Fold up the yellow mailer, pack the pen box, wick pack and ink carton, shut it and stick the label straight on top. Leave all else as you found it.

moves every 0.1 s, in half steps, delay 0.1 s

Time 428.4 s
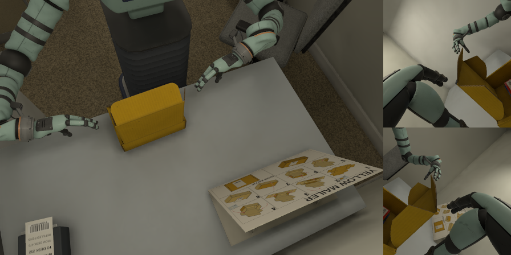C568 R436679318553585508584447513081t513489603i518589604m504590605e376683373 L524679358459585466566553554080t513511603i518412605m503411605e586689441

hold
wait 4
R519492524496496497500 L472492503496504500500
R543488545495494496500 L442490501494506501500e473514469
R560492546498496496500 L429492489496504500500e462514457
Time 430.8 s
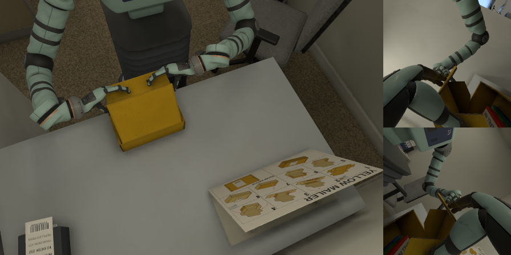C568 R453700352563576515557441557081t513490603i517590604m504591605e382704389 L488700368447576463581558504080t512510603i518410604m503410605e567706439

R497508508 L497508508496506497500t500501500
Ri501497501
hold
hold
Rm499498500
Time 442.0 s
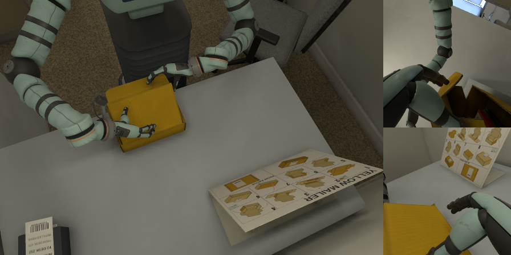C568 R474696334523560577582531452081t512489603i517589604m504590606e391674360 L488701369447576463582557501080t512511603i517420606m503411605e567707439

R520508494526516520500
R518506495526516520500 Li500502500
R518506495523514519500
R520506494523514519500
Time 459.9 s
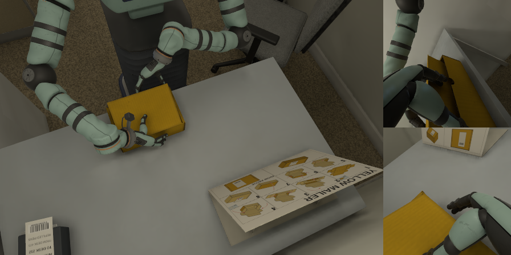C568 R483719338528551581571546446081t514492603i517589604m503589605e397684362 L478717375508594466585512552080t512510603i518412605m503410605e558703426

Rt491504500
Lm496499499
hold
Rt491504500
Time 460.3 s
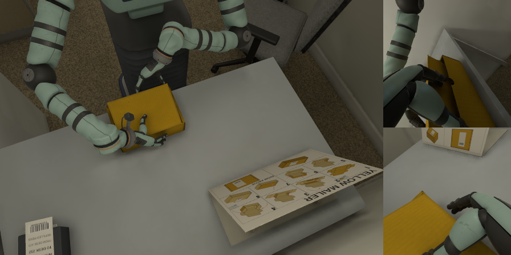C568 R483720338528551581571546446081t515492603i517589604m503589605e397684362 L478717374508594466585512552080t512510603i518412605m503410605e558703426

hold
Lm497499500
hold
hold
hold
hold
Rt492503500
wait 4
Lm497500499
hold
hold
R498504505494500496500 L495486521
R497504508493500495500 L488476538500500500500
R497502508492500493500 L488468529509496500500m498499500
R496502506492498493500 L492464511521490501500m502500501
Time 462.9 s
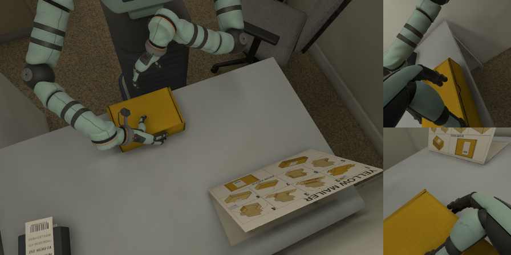C568 R483721339531557576576533444081t512494602i517589604m503589605e394688366 L476700376510599508573487567080t512510603i518412605m503410605e550690409

R500500504495498496500t498501500 L516562469500500500500e512524523
R502500504 L509562486e507528526
R502500504 L504542495e500526522
R500500504496500497500 L501522502
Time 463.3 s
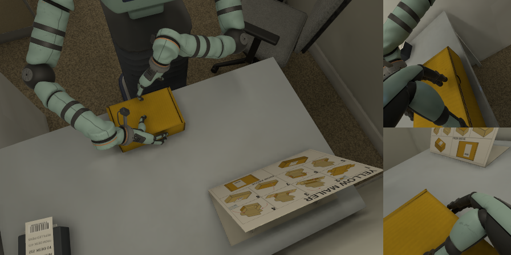C568 R483722339531558575577531445081t513493602i517589604m503589605e394688366 L478713371510599510573486567080t512510603i518412605m503410605e551695414

L501512502
R502500504 L501510502
hold
hold
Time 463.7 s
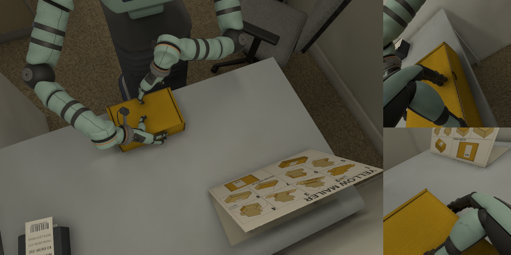C568 R483722340531559574578529444081t512494602i517589604m503589605e394689367 L478717370510599509573486567080t512510603i518412605m503410605e551697415

Rt499500500
hold
hold
Rt500501500
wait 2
Rt501500500
Lm501500500
hold
Rt500497501
Rt500496501
hold
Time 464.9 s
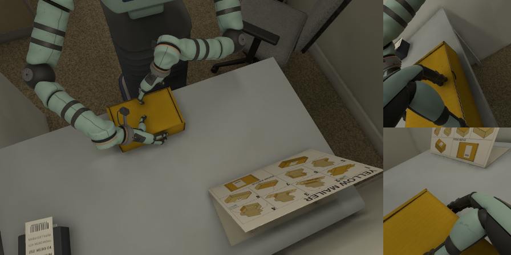C568 R483722339532559574578529444081t513491603i517589604m503589605e394689367 L478717370510599509573486567080t512510603i518412605m504410605e551697415

hold
hold
R504486498 L507480505
R506474495501502502500 L514462509500498500500m499500500
R504464495502502504500 L526456516497488504500m499500500
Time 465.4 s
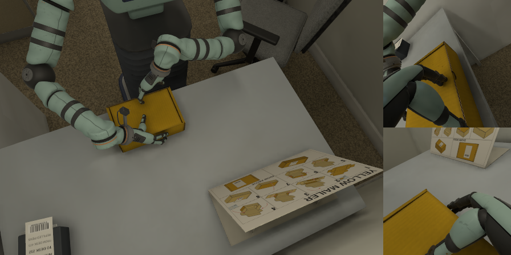C568 R483721339532559574578529444081t513489603i517589604m503589605e394688366 L479715371510599509573486567080t512510603i518412605m504410605e551696415

R504456498 L535460525492478506500
R503450501 L541462531490472507500
R502446504 L544464534490468507500e539502523
R500446504 L544464534490468507500e536500522
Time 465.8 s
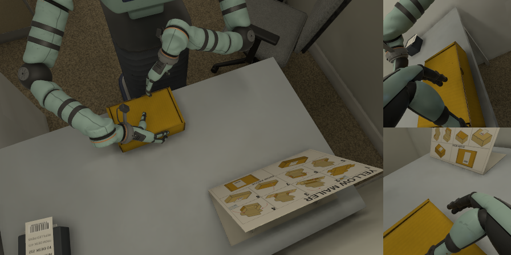C568 R483711338531559575577531444081t513489603i517589604m503589605e393682363 L487706376504600505560494580080t512510603i518412605m503410605e561694418

R501450502 L538466530492472506500e534494518
R501468502 L523480519496482505500
L508492507
hold
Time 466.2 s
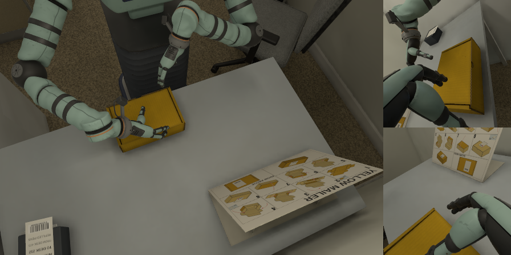C568 R484703338531559574577530444081t513489603i517589604m503589605e392679362 L493701381499600500546501589080t512510603i518412605m503410605e566693421

hold
R501496502
B495494504
B487484511
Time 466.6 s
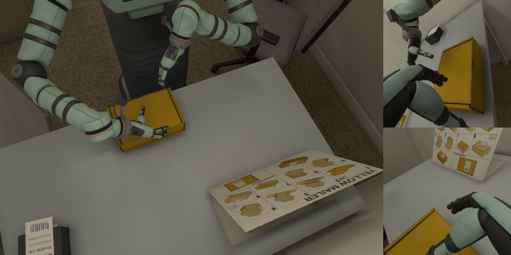C568 R484703338531559575577531444081t513489603i517589604m503589605e391679362 L493701381499600500546500589080t512510603i518412605m503410605e565693421

B478474518
B470465524
B465458528
B463454530
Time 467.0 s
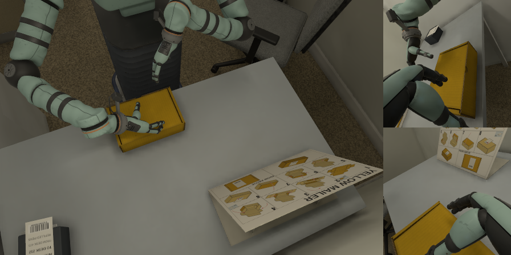C568 R476703345527559576580531449081t513489603i517589604m503589605e380679363 L482701388499600500540500591080t512510603i518412605m503410605e549693434

B463454530
B465458529
L504500500500500500500 B470464525
R505498502 B477471519
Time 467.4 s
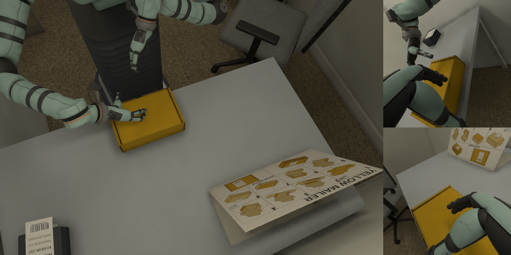C568 R461703353520559579585530456081t513489603i517589604m503589605e367679362 L464701397500600500532500595080t512510603i518412605m503410605e528693449

B485481512
hold
L507498501
hold
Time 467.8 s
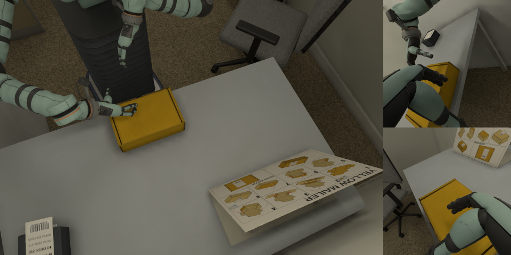C568 R456703355518559579586530459081t513489603i517589604m503589605e363679362 L458701399500600500529500596080t512510603i518412605m503410605e523693452

hold
hold
hold
hold
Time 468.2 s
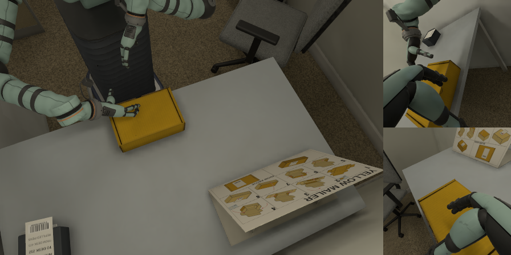C568 R457703355517559579586531458081t513489603i517589604m503589605e363679362 L459701399500600500529500596080t512510603i518412605m503410605e523693451

hold
hold
hold
R490494480487510502500t500503501i500497501m500496500
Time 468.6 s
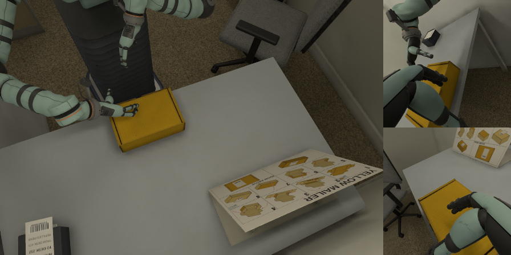C568 R457703355517559579586531459081t513489603i517589604m503589605e363679362 L459701399500600500529500596080t512510603i518412605m503410605e523693451

R478494457475520504500t500508501i500492501m500491500
R476494449471522504500t500512501i500489501m500487500
R479492450471522504500t500512500i500489500m500487500
R479492450471522506500t500511500i500490500m500487501
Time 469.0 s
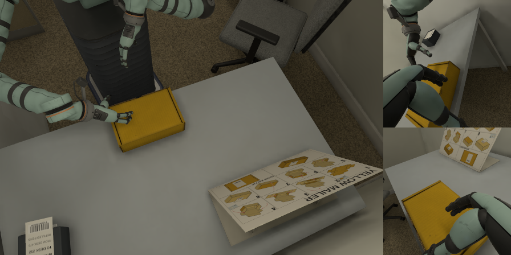C568 R453703345526572565578524442067t513499605i517579606m503579605e357675362 L458701399500600500529500596080t512510603i518412605m503410605e523693451

R479494450471522506500t500511500i500490500m500488501
R479494450471522504500t500513500i500489500m500488500
R480494452471522504500i500490500m500494500
R480496452471522504500t500503500i500495500m500496500
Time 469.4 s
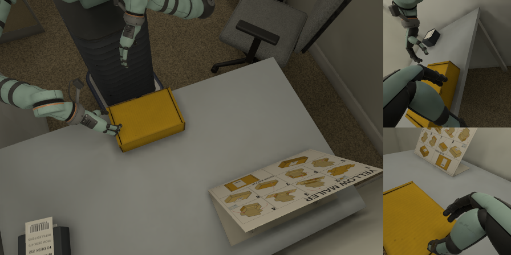C568 R449703333532585543566512426039t513513605i517566606m503564606e352672362 L459701399500600500529500596080t512510603i518412605m503410605e523693451

R478496453471524504500t500503500i500497500m500498500
R472500454469524505500t500505499i500495499m500496499
R464504456470522507500t500501500i500499500m500499500
R456508458471522506500t500501500
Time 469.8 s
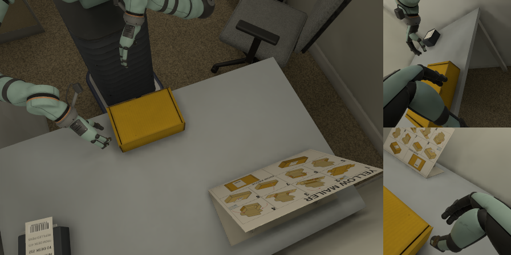C568 R443704321535592516552495415029t513518604i517560605m503560605e347672364 L459701399500600500529500596080t512510603i518412605m503410605e523693451

R452510459471522504500t500499500
R452510459471522504500
R452512459471524504500
R452514459470524507500
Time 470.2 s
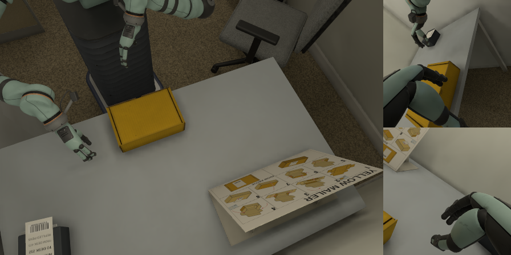C568 R433706310533594490538478410031t513518604i517561606m503561606e342675368 L458701399500600500529500596080t512510603i518412605m503410605e523693451

R452514459470522507500
R452514459471522506500
R454514458471524504500
R453512457469524505500
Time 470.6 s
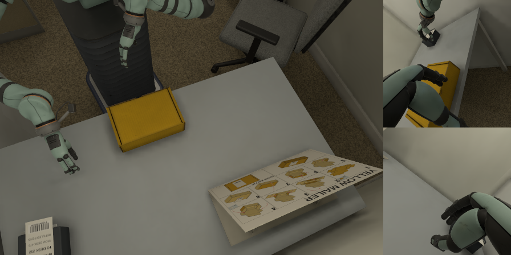C568 R422710299525590465524459412031t513517604i517561606m503561606e340682373 L459701399500600500529500596080t512510603i518412605m503410605e523693451

R454514458470524507500
R459516456471524506500
R465518453471522504500
R464518451469522505500
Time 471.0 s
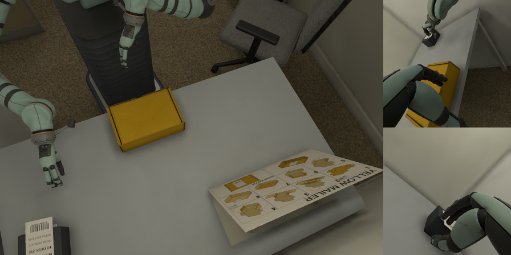C568 R412713288515580442510441420031t513517604i517561606m503561606e344691377 L459701399500600500529500596080t512510603i518412605m503410605e523693451

R465518453469524505500
R466518452471524504500e547528500
R468516456473522505500
R483508475482514505500
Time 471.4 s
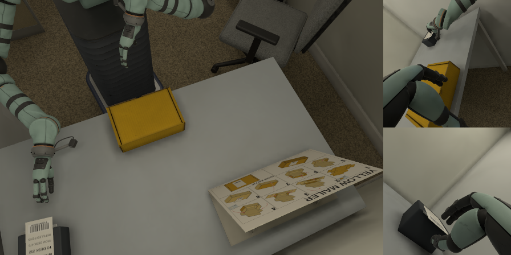C568 R404717276501566425500425434031t513517604i517561606m503561606e352698378 L459701399500600500529500596080t512510603i518412605m503410605e523693451

R495502496
hold
R501496502
R501496502
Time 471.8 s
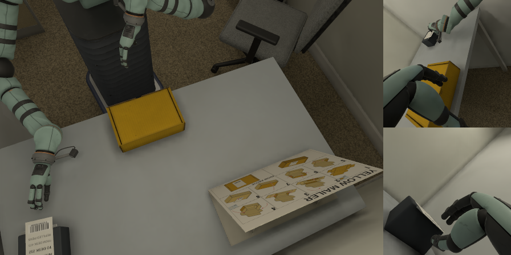C568 R402718274497562421498421438031t513517604i517561606m503561606e354698378 L459701399500600500529500596080t512510603i518412605m503410605e523693451

R501496497
R499500471
R499504449
R499502454
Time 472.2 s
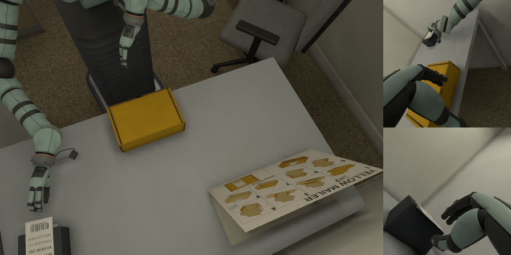C568 R402719269497562421498421438031t513517604i517561606m503561606e359696374 L458701399500600500529500596080t512510603i518412605m503410605e523693451

R499498467
R499494476
R498492479
R499494489
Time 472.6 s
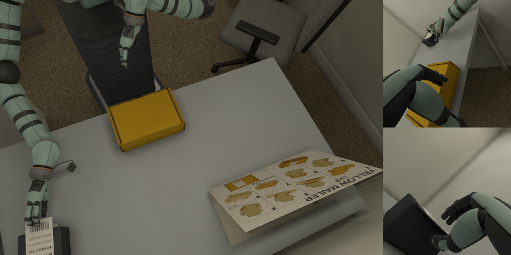C568 R402720262497562421498421438031t513517604i517561606m503561606e363694371 L459701399500600500529500596080t512510603i518412605m503410605e523693451

hold
hold
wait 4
R500494504
hold
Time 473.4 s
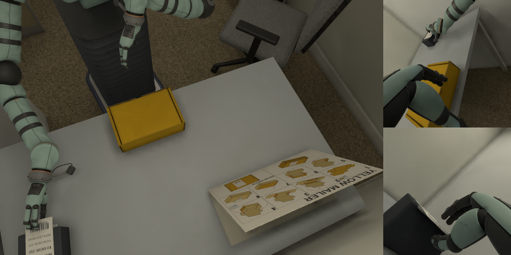C568 R402720260497562421498421438031t513517604i517561606m503561606e364693370 L459701399500600500529500596080t512510603i518412605m503410605e523693451

hold
hold
Rt500505501i500494500m500494500
Rt500505501
Rt500505500i500493500m500494500
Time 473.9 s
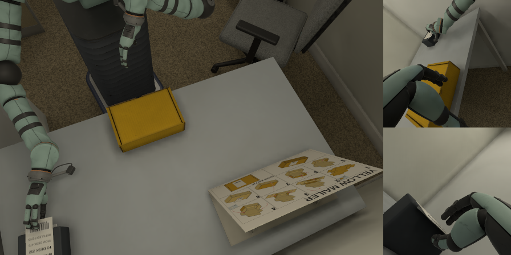C568 R401720260497562421498421438024t513520605i517557606m503556606e364693370 L459701399500600500529500596080t512510603i518412605m503410605e523693451

Rt500506500i500493500m500494500
Rt500506500i500493500m500494500
Rt500506500i500493500m500494500
Rt500506499i500493499m500494499
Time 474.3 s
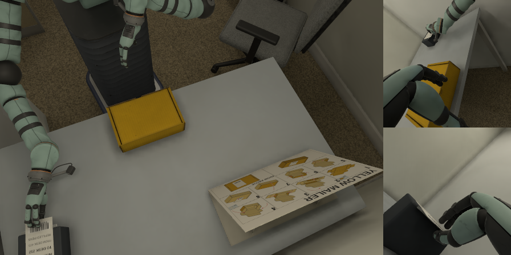C568 R401719260497562421498421438010t513527605i517549606m503550606e364693370 L459701399500600500529500596080t512510603i518412605m503410605e523693451

Rt500506499i500493499m500494499
Rt500505500m500494500
Rt500505500i500499500m500499500
R501496502t500506498i500496499m501498499
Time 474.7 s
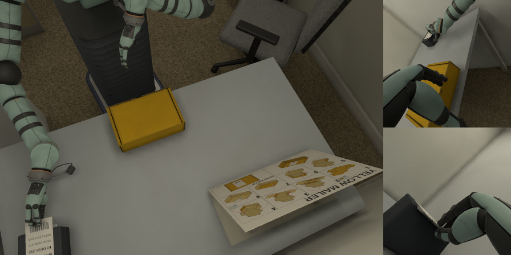C568 R402719260497562421498421438003t513529606i517545606m503545606e364693370 L459701399500600500529500596080t512510603i518412605m503410605e523693451

Rt501508497i500495498m501497498
Rt501510496i500491497m501494497
Rt501511496
Rt501512496i499491497
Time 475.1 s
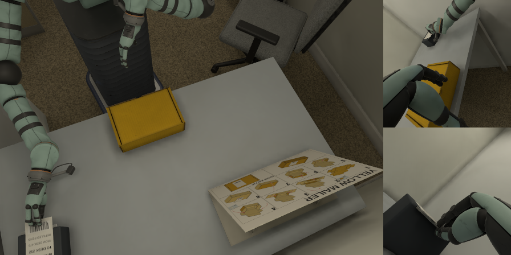C568 R401719260497562421498421438001t513531604i519543606m504545606e364693370 L459701399500600500529500596080t512510603i518412605m503410605e523693451

Rt501513496m500493498
Ri498490496m500493497
R502492504t501514495
R501480506t502515494i499489495m500492496
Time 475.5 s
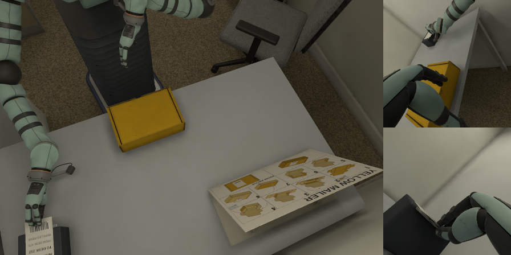C568 R402718260497561421498421439000t513532604i517543606m504545606e364693370 L459701399500600500529500596080t512510603i518412605m503410605e523693451

R500466509
R501450515t502515494i498488495m500492496
R501438524e469490500
R501432529497500499500t502516493i499487494e467488501
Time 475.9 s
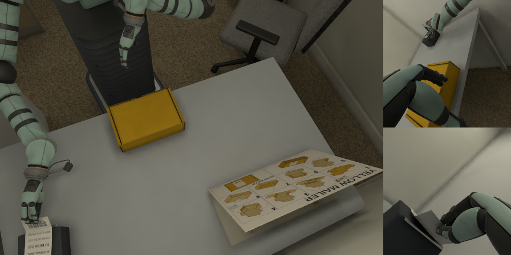C568 R402710263497562421498421438000t512534604i514542605m503542605e358692371 L459701399500600500529500596080t512510603i518412605m503410605e523693451

R502430539491500500500t503517493i502485494
R503426555482500500500
R503440550482500500500t503519492i501484493m501494497
R502468526t503520491i499484492m501493496
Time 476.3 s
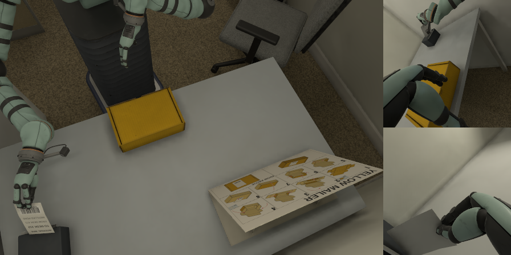C568 R402695272497554416498416446000t513534604i518541605m503542605e350693375 L458701399500600500529500596080t512510603i518412605m503410605e523693451

R502490508t503521490
Rt503522489i498484492
Rt503523488i498483491m501492495
hold
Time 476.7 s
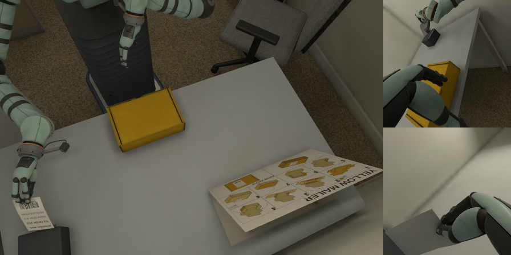C568 R402695273497553415498415447000t513535604i518542605m502542605e350693375 L459701399500600500529500596080t512510603i518412605m503410605e523693451

R503496510498500501500 L503496501
R525496539494496501500 L518498486502506499500
R548496567489492501500e500524522 L532498470505512497500
R557494581487492502500e504528525 L540498464504514495500
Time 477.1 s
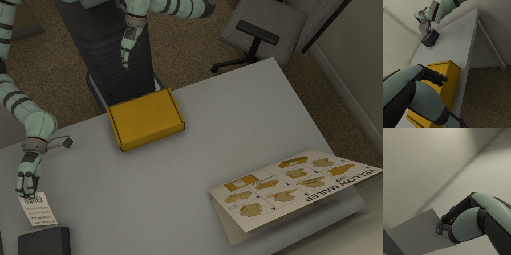C568 R407695280499550413500413450000t513535603i518542605m501542604e350696378 L462701395501600502534498594080t512510603i518412605m503410605e524692452

R561496583487492500500e508532525 L542498463504514495500
R559496584488492499500e513532525 L541498461505512497500
R558496583488492499500e515532526 L541498461505512497500
R558496583487492500500e520530526 L539498462503514496500
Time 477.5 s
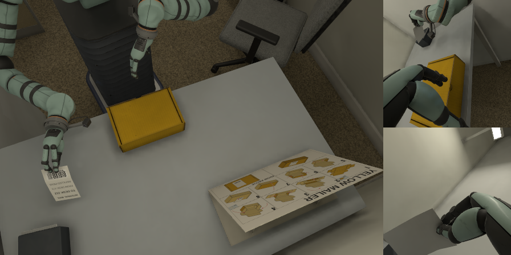C568 R420694298504542409503409458000t513535603i518542605m501542604e352703384 L471701387504600506543493590080t512510603i518412605m503410605e526689451

R561496583487492500500e521528523 L539498462503514496500
R561496583487490500500 L539498462504512495500
R560498582487490502500t502522489i498481490m503492495 L539498462504512495500
R561502579489492501500 L539496462504514495500
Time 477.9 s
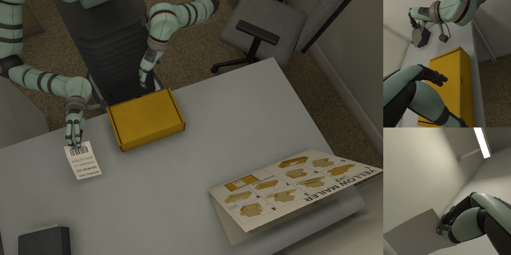C568 R433694316510533406506406467000t513535603i518542605m503542605e356709389 L480701378507599510552488585080t512510603i518412605m503410605e526686448

R564506577491494500500e541524519 L540498464504514495500
R568508575491494500500e547520516 L540498464504514495500
R567508574491494500500e550520519 L539498462503512496500
R567508574494496501500e551518521 L539498462503512496500
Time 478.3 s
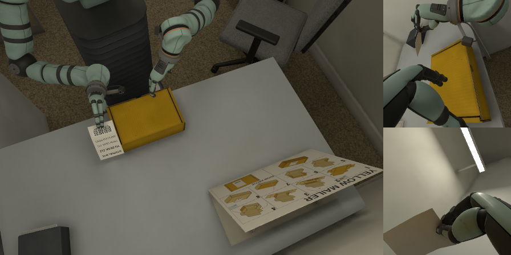C568 R447696333514527405507404474000t514535603i518542605m507542605e366715395 L490701369511599513560483578080t512510603i518412605m503410605e525681443

R567508574494496501500 L537496463504514495500
R566510572494494501500 L537496463504514495500
R566510572493494499500 L539498462504514495500
R567508574493494499500 L539498462504514495500
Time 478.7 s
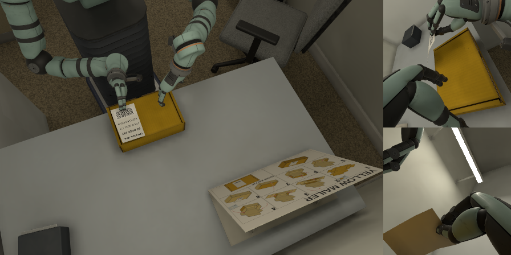C568 R462698349517522404508403479000t514535603i518542605m507542605e378718401 L499701360515598515568479570080t512510603i518412605m503410605e522675436

R560508568494494501500e550504519 L534498465504512495500
R535504543 L521498480
hold
R499496503 L498496501
